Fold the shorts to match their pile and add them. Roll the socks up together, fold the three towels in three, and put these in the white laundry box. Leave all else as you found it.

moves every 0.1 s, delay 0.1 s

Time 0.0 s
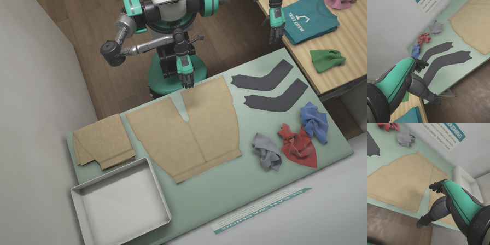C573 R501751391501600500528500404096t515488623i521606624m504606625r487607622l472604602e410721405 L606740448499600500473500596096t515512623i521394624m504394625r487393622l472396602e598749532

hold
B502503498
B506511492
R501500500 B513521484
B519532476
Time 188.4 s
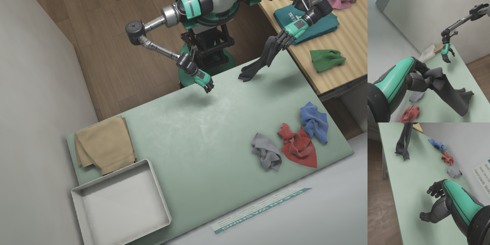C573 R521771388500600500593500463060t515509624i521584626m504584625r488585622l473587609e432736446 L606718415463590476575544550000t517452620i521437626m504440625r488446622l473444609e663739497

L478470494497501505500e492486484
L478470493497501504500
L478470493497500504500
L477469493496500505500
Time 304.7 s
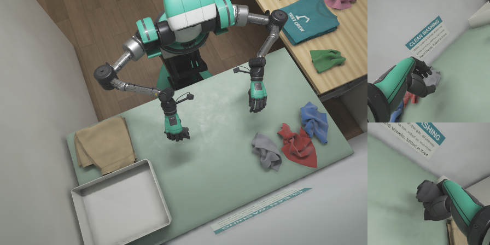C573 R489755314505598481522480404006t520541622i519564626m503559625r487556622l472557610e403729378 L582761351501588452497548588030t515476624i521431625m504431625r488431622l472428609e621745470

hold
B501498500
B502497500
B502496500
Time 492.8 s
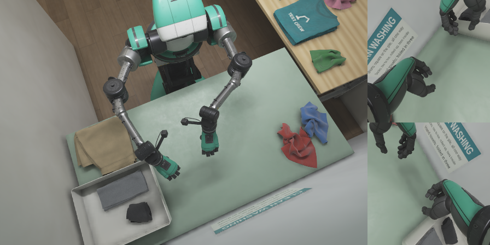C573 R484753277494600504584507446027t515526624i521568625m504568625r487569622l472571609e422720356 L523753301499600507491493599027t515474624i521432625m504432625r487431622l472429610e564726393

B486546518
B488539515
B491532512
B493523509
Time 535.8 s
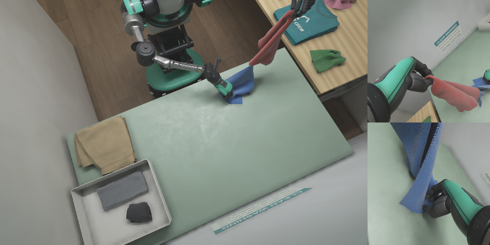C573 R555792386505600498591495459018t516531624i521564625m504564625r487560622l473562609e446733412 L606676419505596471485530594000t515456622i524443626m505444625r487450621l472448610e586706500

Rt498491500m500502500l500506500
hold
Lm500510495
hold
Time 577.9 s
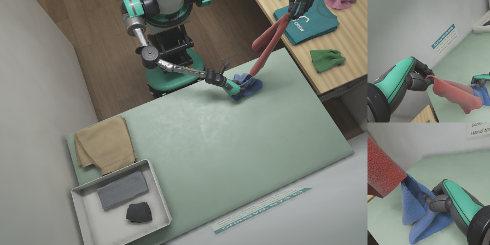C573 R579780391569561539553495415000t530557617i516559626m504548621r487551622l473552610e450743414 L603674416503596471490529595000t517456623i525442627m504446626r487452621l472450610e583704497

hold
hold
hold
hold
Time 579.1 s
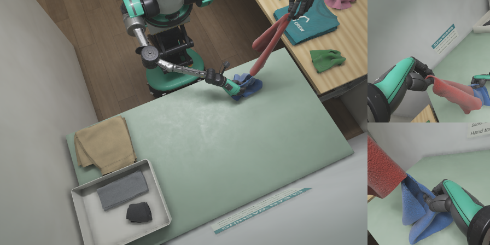C573 R579780391569561539553495415000t530557617i516559626m504548621r487551622l473552610e450743414 L603674416503596471490529595000t517456623i525442627m504446626r487452621l472450610e583704497

hold
hold
hold
hold
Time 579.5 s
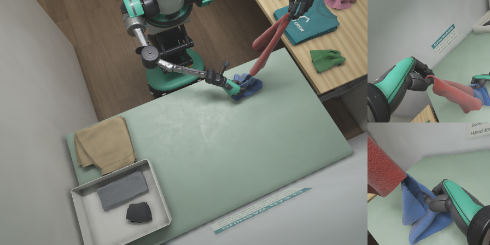C573 R579780391569561539553495415000t530557617i516559626m504548621r487551622l473552610e450743414 L603674416503596471490529595000t517456623i525442627m504446626r487452621l472450610e583704497

hold
hold
hold
hold
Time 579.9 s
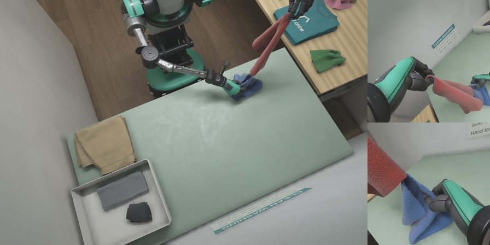C573 R579780391569561539553495415000t530557617i516559626m504548621r487551622l473552610e450743414 L603674416503596471490529595000t517456623i525442627m504446626r487452621l472450610e583704497

hold
hold
hold
hold
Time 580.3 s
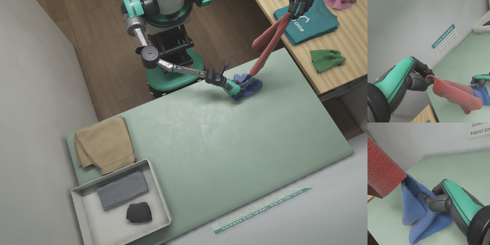C573 R579780391569561539553495415000t530557617i516559626m504548621r487551622l473552610e450743414 L603674416503596471490529595000t517456623i525442627m504446626r487452621l472450610e583704497

hold
hold
hold
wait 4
R498510497502498504500 L499492503498506499500
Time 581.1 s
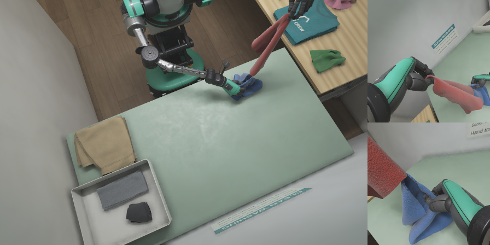C573 R579780391569561539553495415000t530557617i516559626m504548621r487551622l473552610e450743414 L603674416503596471490529595000t517456623i525442627m504446626r487452621l472450610e583704497

R498510497502495504500 L500492504496512497500
R499509497503493504500 L500493504496516497500
R498509497503492504500 L500493504496516497500
R498509497503492504500 L499492503496516497500
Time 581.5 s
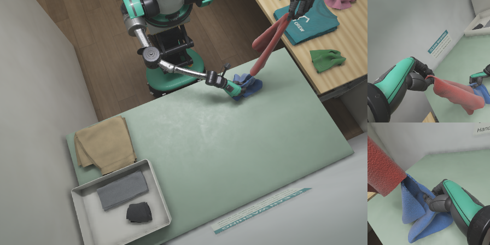C573 R579780391564562546559498420000t530557617i516559626m504548621r487551622l473552610e452746415 L603674416502595468507532595000t517456623i525442627m504446626r487452621l472450610e584704497

R498509498502492504500 L499492503495515497500t502470483
R499509498502492504500e516503508 L499492504495515497500
R498509498502493504500e515500508 L500492504496513497500
R497509499501500502500e501500500 L499492503499503499500
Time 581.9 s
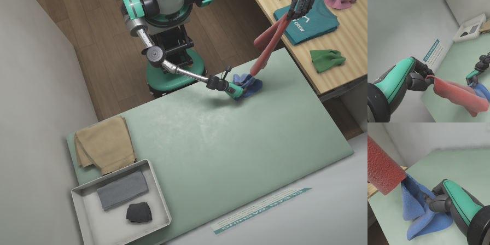C573 R579781391557563553568501426000t530557617i516559626m504548621r487551622l473552610e457749418 L603674416499593464525535590000t518456623i525441627m504446625r487452621l472450610e582704495

R496509499500507500500e488498493 L498491503501492502500
R495510500499511499500 L497492503502485504500
R495509500499512500500 L498492503502483504500
R496510501499512500500 L499492503503482504500
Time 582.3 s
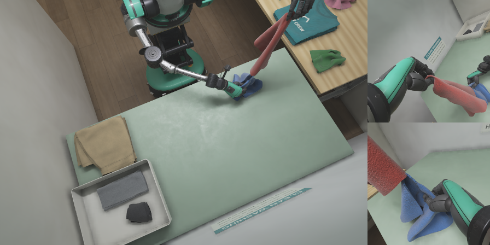C573 R579780391562562548562499422000t530557617i516559626m504548621r487551622l473552610e455747417 L603674416500594466516534593000t517456623i525442627m504446625r487452621l472450610e583704495

R496510501499512500500 L499492503503482504500e499493506
R495511501499511500500e497479498 L499491503503483504500
R495511501499511500500 L499491503502483504500
R496511502499511500500 L499492502502483504500
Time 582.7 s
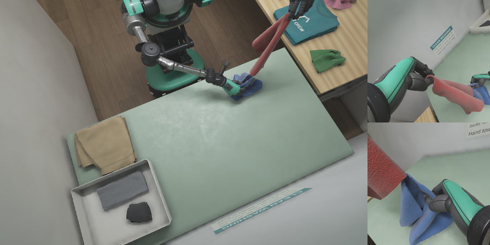C573 R579780391570561536550494413000t530557616i516559626m504548621r487551622l473552610e452737414 L603674416503596471491529595000t517456623i525442627m504446625r487452621l472450610e583703497

R497511501499512499500 L499492502503483503500
R497510500499513499500 L499491502503483503500
R497509500499513499500e497522501 L499491502503483504500
R497509500499513499500e500518502 L499491502502482504500
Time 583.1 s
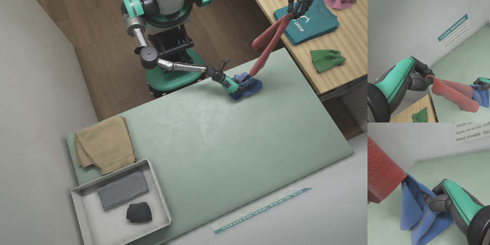C573 R579781392576560525538490408000t530557616i516559626m504548621r487551622l473552610e449743414 L603674416504597476471524593000t517456623i525442627m504446626r487452621l472450610e582702497

R498509500499513499500 L499491502503482504500
R497510499499513499500 L499492502503482503500
R497509499499512498500 L500491502503482503500
R497509499499512498500 L500492502503482503500
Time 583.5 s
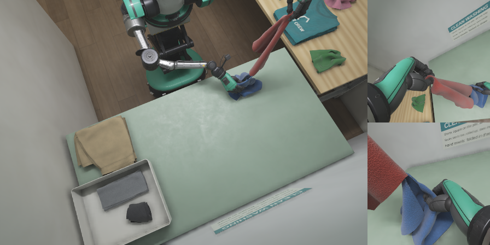C573 R579781392581558510522486403000t530558616i516559626m504548621r487551622l473552610e449749414 L602674416503598482448517584000t517456623i525442627m504446626r487452621l472450610e579698494

R498509500499512498500 L500492502503483503500
R498509499500509499500 L500492502502488502500
R498509498501505500500 L500492503
hold
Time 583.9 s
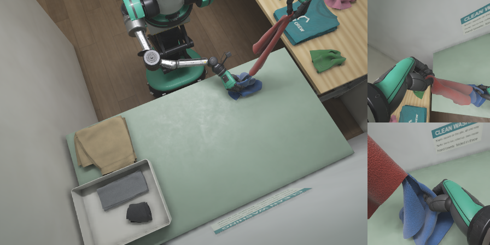C573 R579781392584555497508483402000t530558616i516559626m504548621r487551622l473552610e451753416 L602674416502599488430510571000t516456623i525442627m504446626r487452621l472450610e574695491

hold
hold
hold
hold
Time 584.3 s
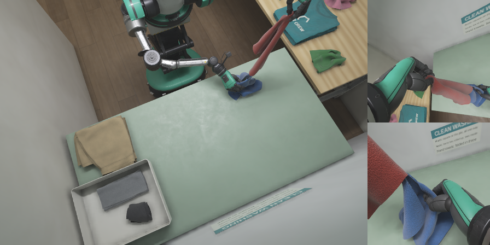C573 R579781392584555496507482402000t530558616i516559626m504548621r487551622l473552610e452754416 L602674416502599488430510571000t516456623i525442627m504446626r487452621l472450610e574694491

hold
hold
hold
hold
hold
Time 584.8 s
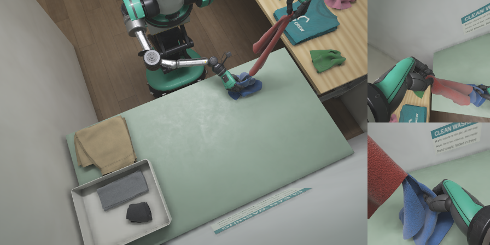C573 R579781392584555496507482402000t530558616i516559626m504548621r487551622l473552610e452754416 L602674416502599488430510571000t516456623i525442627m504446626r487452621l472450610e574694491

hold
hold
hold
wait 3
R499503499 L499499502
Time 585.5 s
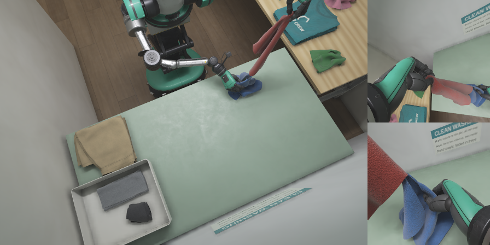C573 R579781392584555496507482402000t530558616i516559626m504548621r487551622l473552610e452754416 L602674416502599488430510571000t516456623i525442627m504446626r487452621l472450610e574694491

R500497500e503494500 L498505501
R501494501 L498507500
R501493501t490512494 L497506499499500500500
R501496501t489503499i504484494m500504501r500504500l499504500 L495506498498504498500
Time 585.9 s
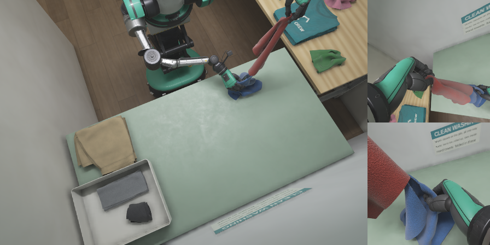C573 R579778392583555496507483402000t529558616i516558625m504548621r487551622l473552610e452752416 L602677415503599487430511570000t516456623i525443627m504446626r487452621l472450610e576697492

R501497501t487485505i505497498m500509502r500510500l497510500 L495505498497507495500
Rt486472508i505506500m500515504r501509500l499513500 L495504498497509494500
Rt483469508i503508500m500514503r500511500l499510500 L495503498496509494500
R500498501t480470506i503509500l500507500 L494503497496510494500
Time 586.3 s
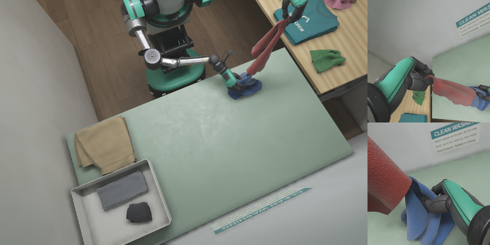C573 R580777392583556496506484402003t524542622i520561625m504560624r488560621l472563610e453751416 L600679414508598483438518576000t516456623i525442627m504446625r487452621l472450610e581702494

Rt493488501i501503500l501503500 L493503497496510495500e509507509
Rt500499500 L493502498497510495500
R500498500t503501500i499502500m500503500r500504500l501503500 L494501499497510495500
Rt503495500i499507500m500508500r500509500l500509500 L495500498497511496500
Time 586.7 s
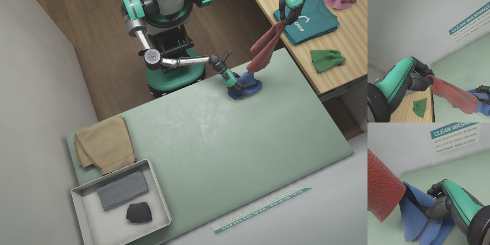C573 R580777393583556496506484401026t513525624i522566625m504566625r487566621l473568610e453751416 L598680413513596476451527583000t516456623i525442627m504446625r487452621l472450610e584705498

R499497500t501493500i499509500m500509500r500509500l500510500 L496500498498513499500
R498497500i500506500 L495499499500514500500
R497497500 L496499499500514500500
R497497499r500501500 L496500499500514500500
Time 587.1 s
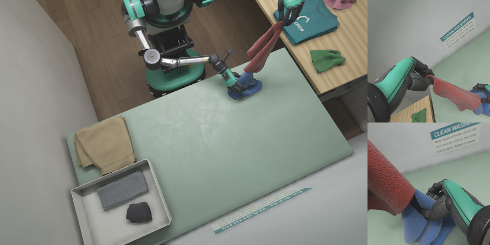C573 R579776392583555496506484401041t515519624i521575625m504575625r487575622l473578610e452751416 L596680412511596472467530590000t517456623i525442627m504446625r487452621l472450610e586708499

R496497498 L497500499500514501500
R496496498 L496499499500514500500
R494496499500499501500t500499500i500501500m500501500r500501500 L497499499500513500500
R488494499501496503500 L497500499500508500500
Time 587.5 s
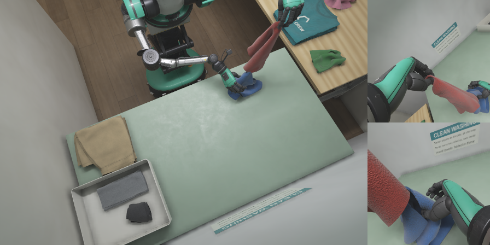C573 R578775392583556496506484402042t515519624i521575625m504575625r487576622l473578610e451751415 L594680411505596471486530594000t517456623i525442627m504447625r487452621l472450610e586709498

R481492498502492505500i500501500e478485490 L497500499
R471489498502490505500e467480487 L497499499
R464486499502490506500 L497498500
R461486499502490506500
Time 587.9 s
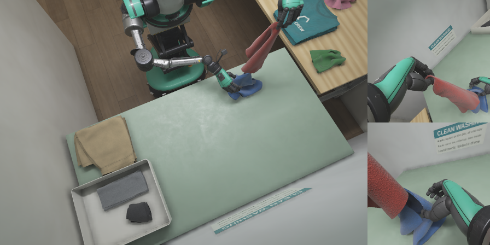C573 R569772391579561506518486403043t515518624i521576625m504576625r487576622l473578610e442745412 L593680410503596471490530595000t517456623i525442627m504447625r487452621l472450610e586709497

R463485497502490506500 L498499500
R466484497500490504500e463480496
R469483497498491501500e465483498
R471482496497492499500e466486500
